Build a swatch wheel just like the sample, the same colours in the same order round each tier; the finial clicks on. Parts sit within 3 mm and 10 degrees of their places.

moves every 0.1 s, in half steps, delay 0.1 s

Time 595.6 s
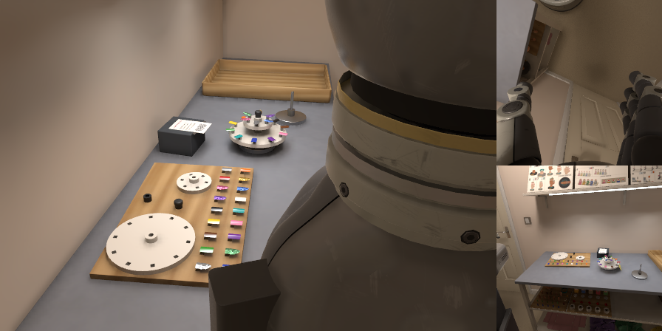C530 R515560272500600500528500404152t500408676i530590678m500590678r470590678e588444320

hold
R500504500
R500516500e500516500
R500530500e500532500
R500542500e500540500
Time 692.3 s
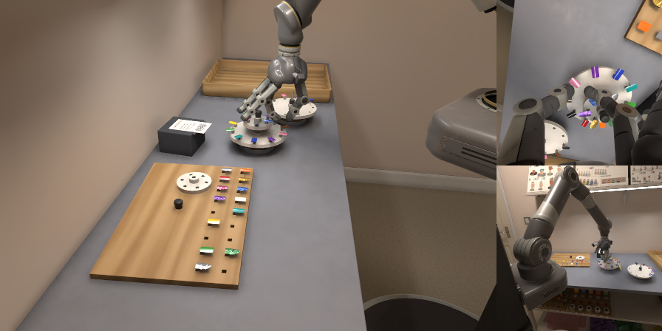C530 R527613511498600500402498479015t500480676i530625657m500518678r470623658e573473456

R454506380498512504500e489490434
R454512380498514504500
R454516382498514502500
R454524382498512502500
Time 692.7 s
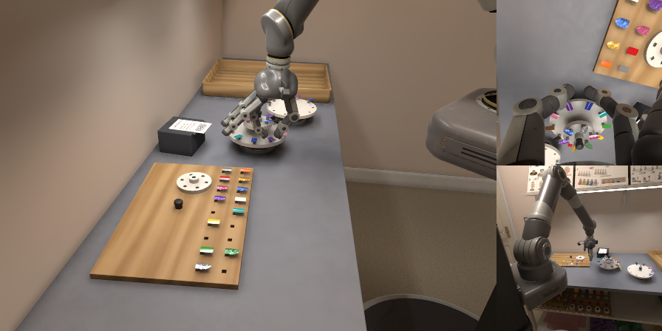C530 R516614484495600500401495489015t500480676i530625657m500518678r470623658e570472441

R456530382498512502500
R456534384500512504500
R456536386500512504500e473526429
R459538390498512504500e475530429
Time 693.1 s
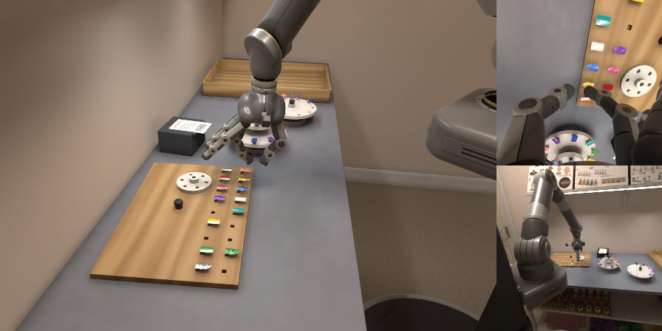C530 R507620461494600500400494498015t500480676i530625657m500518678r470623658e566474431

R461536396500510504500e479530435
R470526417500508502500e486524451
R479516443498506502500e490518466
R489508475e495510484
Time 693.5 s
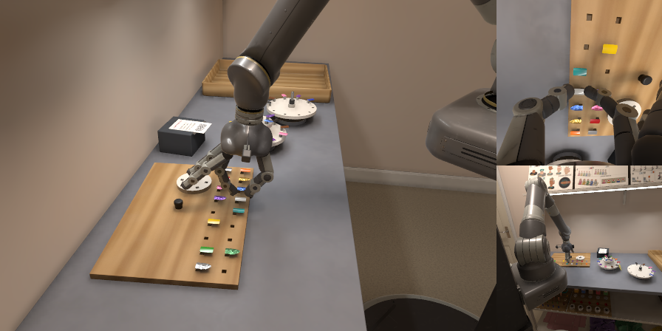C530 R499628439492600501401492506015t500480676i530625657m500518678r470623658e561481416

R498502494e500502498
Re500498504
hold
hold
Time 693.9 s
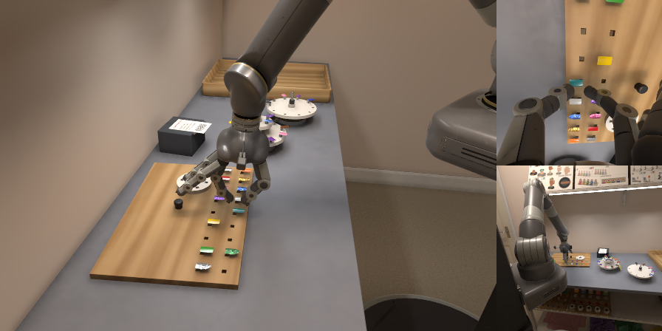C530 R498629435492600500401492508015t500480676i530625657m500518678r470623658e560482413

hold
R500514500
R500526500
R502524500
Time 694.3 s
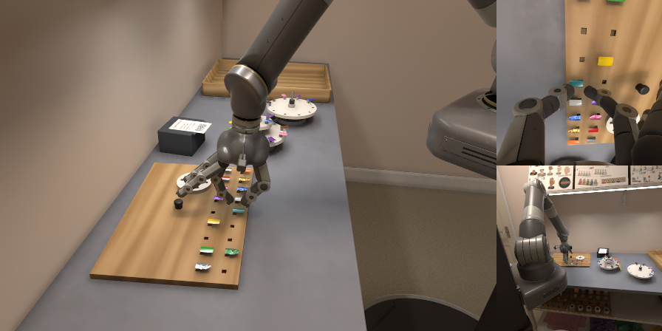C530 R498632435492600500401492508015t500480676i530625657m500518678r470623658e559484414

R500516500t500504500m500496500
R502510500t500505500
R500506500m500496500
Rt500505500m500496500
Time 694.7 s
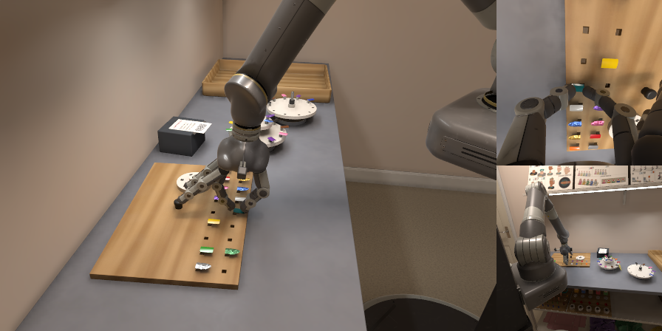C530 R498635435492600500401492508009t500483676i530625657m500515678r470623658e558485414

Rt500505500m500496500
Rt500499500m500495500
Rm500495500
Rm500495500
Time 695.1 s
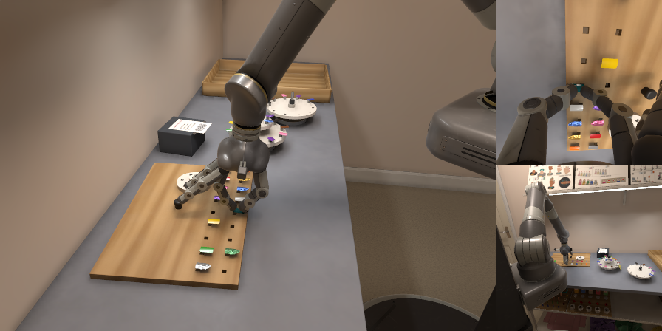C530 R498634435491600500401491508004t500484676i530625657m500511678r470623658e558485414

Rt500503499i500499501m500498499r500501499
R502502500t500507498i500494505m500495497r500498501
R502498500i500493506m500494497r500494505
R502490500i500493506r500493506
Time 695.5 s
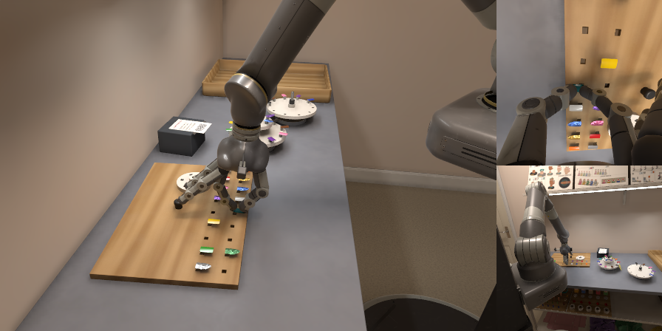C530 R498634435491600500401491508003t500484676i530621660m500511678r470618663e558485414

R502470504i500492506r500495504
R505452512i500492506r500497502
R518442541i500492506r500497502
R532442573500500498500i500492505
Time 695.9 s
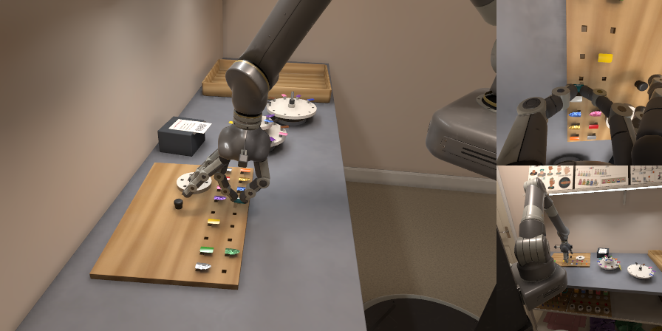C530 R500625439491600500401491508003t500485676i530612667m500511678r470612667e563479416

R541454596500500496500i500493504r500497502
R545468608500500496500
R550478614500500496500i500495503r500496502
R550482614500500496500i500495503e513488555
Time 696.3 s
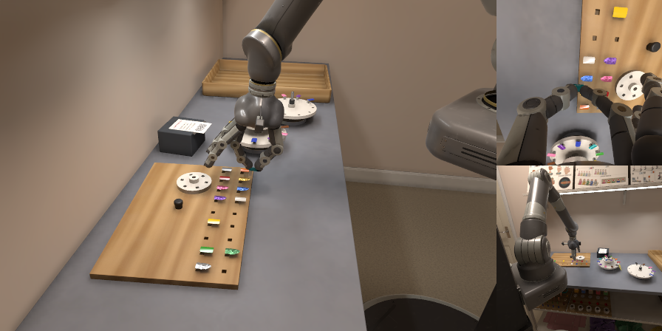C530 R509617462493600500401493507003t500485676i530604672m500511678r470609669e568472430

R549484612500500496500r500497502
R547484612r500495503
R548484614502500496500
R550484614r500498501
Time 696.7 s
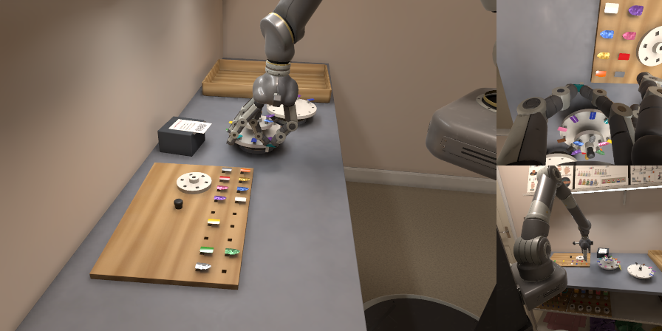C530 R519614484495600500400495507003t500485676i530601674m500511678r470605672e571470439

R547484610500502496500r500498500
R547482612500502496500e509508552
R550484614r500497501e508510550
R549484612502500496500
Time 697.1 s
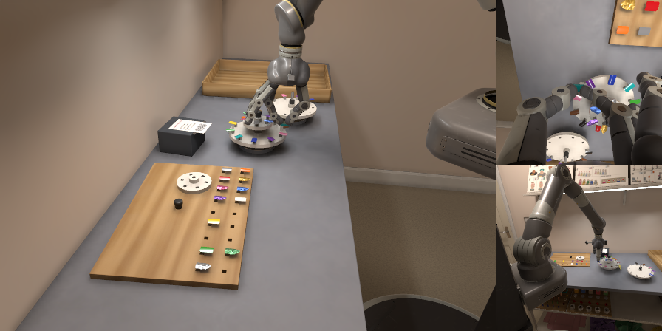C530 R531609513498600500400498508003t500485676i530600674m500511678r470601673e574472455

R547482612
R548482614500500498500
R550484614500500498500
R549484612500500498500
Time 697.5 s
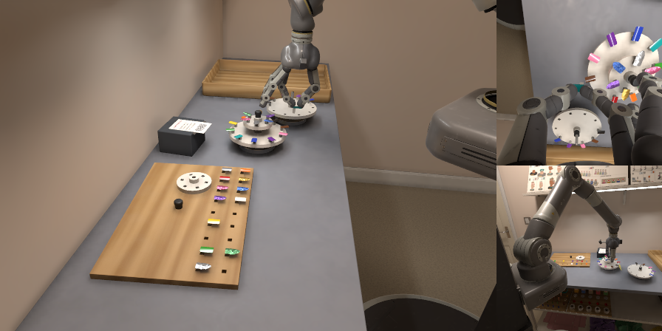C530 R542606538500600500400500508003t500485676i530600674m500511678r470600674e577476469

R547488610502500496500e507534560
R548496614e505542562
R549510612500500498500e507552570
R549522610500500498500
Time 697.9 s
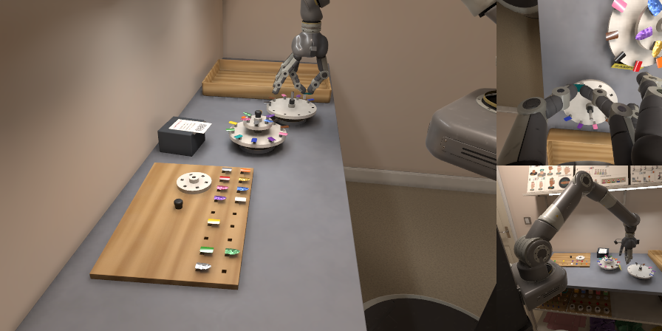C530 R553605563503600499400503507003t500485676i530600674m500511678r470600674e579485483

R545538604502500498500
R539550592502500498500
R529546569
R518534545
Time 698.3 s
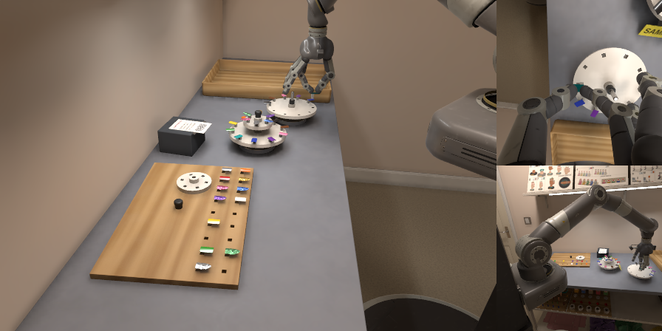C530 R562614583505600499400505507003t500485676i530600674m500511678r470600674e582501499

R509518520502500500500
R502506504
R498500500
hold
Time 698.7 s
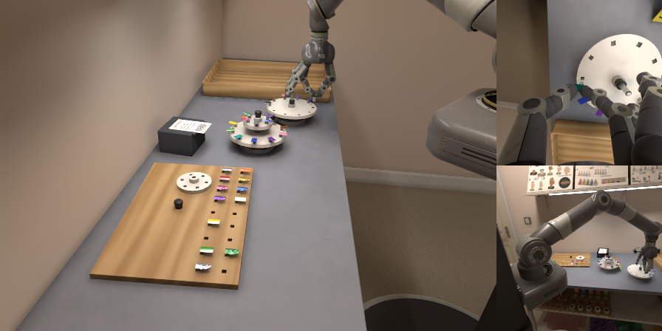C530 R563617586505600499400505507003t500485676i530600674m500511678r470600674e583504501

R500502500
R500512496
R498522494
R498524496500498500500
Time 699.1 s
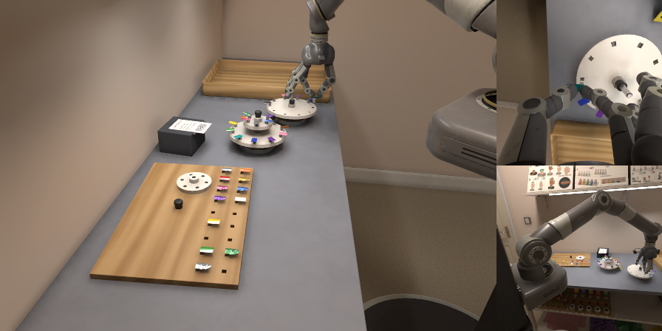C530 R563619586505600500400505507003t500485676i530600674m500511678r470600674e583504501

R500518498
R502514500
R500512500
R500512500
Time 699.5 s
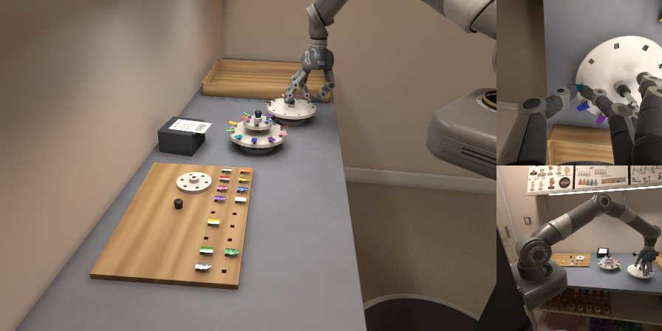C530 R563623585505600500400505507003t500485676i530600674m500511678r470600674e582506502

R500510500
hold
hold
hold
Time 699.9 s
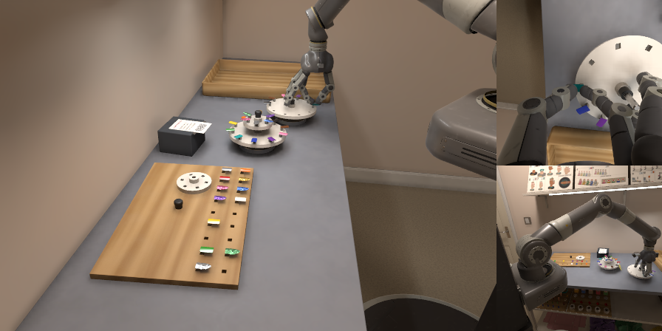C530 R563624585505600500400505507003t500485676i530600674m500511678r470600674e582507502

R500500506500490500500
R501500516500478500500
R499500528500462500500
R496500536500450500500
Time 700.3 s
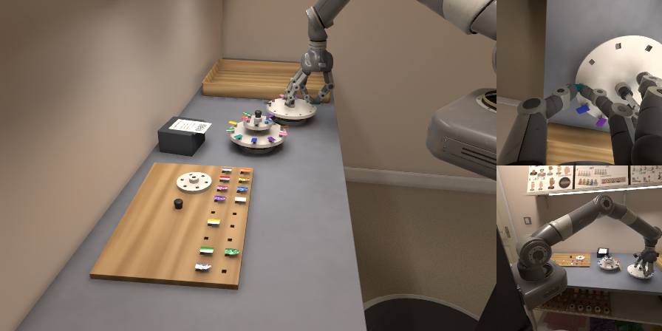C530 R563624589505600500401505489003t500485676i530600674m500511678r470600674e584509505

R492500538500446500500
R488500537500446500500
R489500529500458502500
R491500518502472502500m500493497
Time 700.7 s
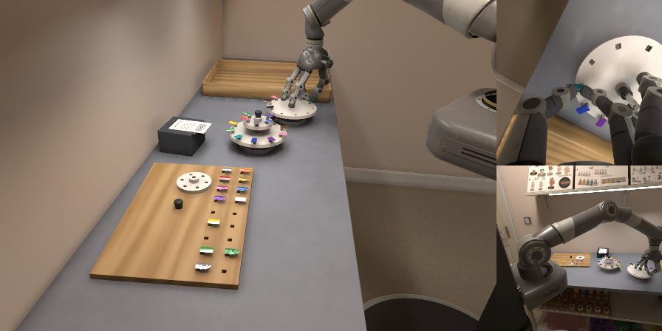C530 R561624597504600502412504453003t500485676i530600674m500511678r470600674e588516510

R496500508502486500500t500503499i500506496m500496498r500507497
Rt500498499i500515491m500502499r500517490
Rt500495500i500516490m500506500r500519487
Ri500516489m500507500r500515489
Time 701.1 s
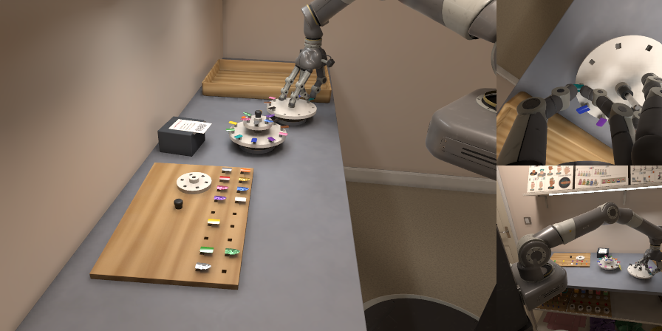C530 R560624598504600503415505447006t500483675i530613667m500513677r470614666e588517510

Rr500511491
Ri500507494
Ri500505496
hold
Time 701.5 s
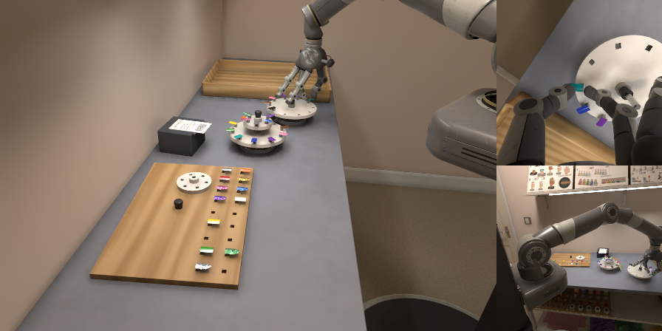C530 R560624598504600503415505447015t500480676i530622659m500518678r470624657e588517510

hold
R498478496
R493454486500502500500e491464482
R482446455500504502500e480434463
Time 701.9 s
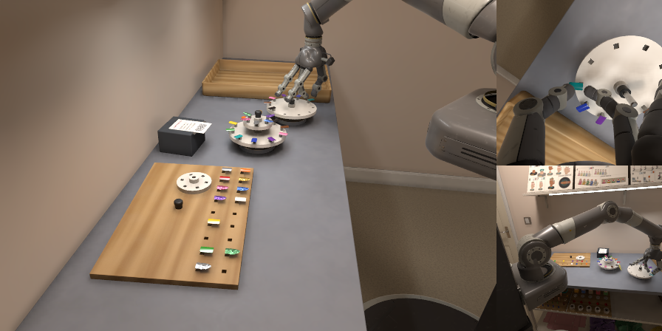C530 R560619597504600503415505448015t500480676i530624657m500518678r470625657e587513508

R468454421498506502500
R459470400498510500500
R457486390498512500500
R454496384498510500500
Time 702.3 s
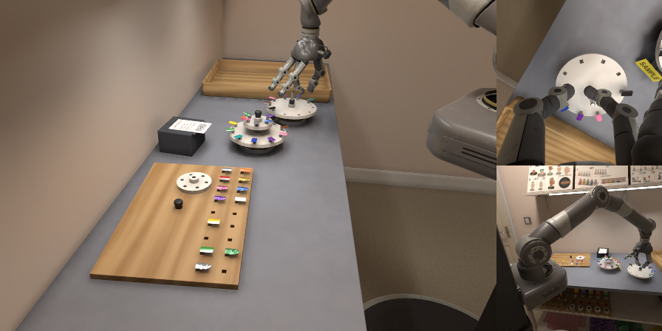C530 R551613576503600502411503454015t500480676i530624657m500518678r470625657e582495495

R454498382498510502500
R454500384498510502500
R454500384496510502500e477462433
R452500384496510500500e477466433
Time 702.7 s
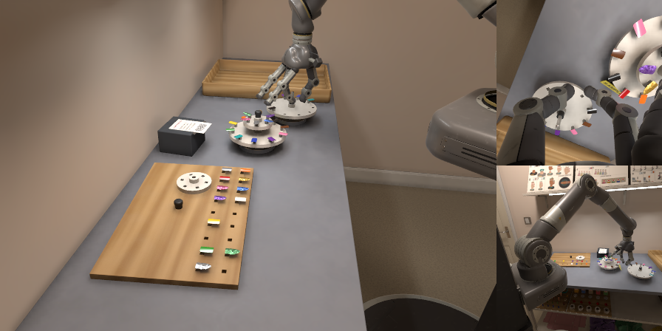C530 R541612550501600501408501461015t500480676i530624657m500518678r470625657e577483479

R452500384498510500500e481468435
R454500384498510502500e485470435
R456500384498512502500
R454498384498512502500
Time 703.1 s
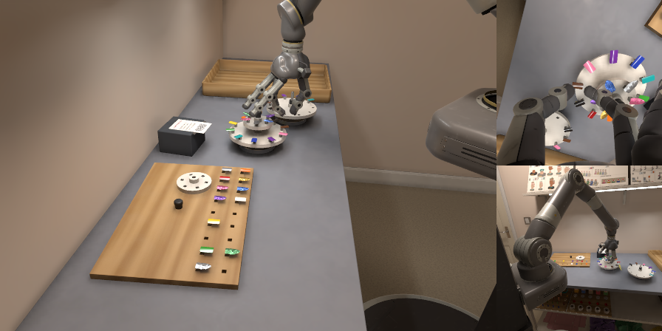C530 R531612523499600501405500469015t500480676i530624657m500518678r470625657e574476464

R452500384498510502500
R452500384498510502500
R454500384498510502500
R454500384498510502500e487492433
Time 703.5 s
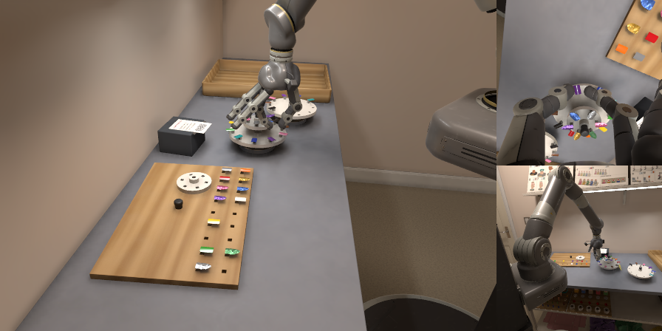C530 R520612497498600500403498477015t500480676i530624657m500518678r470625657e572472450

R454500384498510502500
R454502384498510502500
R454504384498510502500
R454508386500510502500
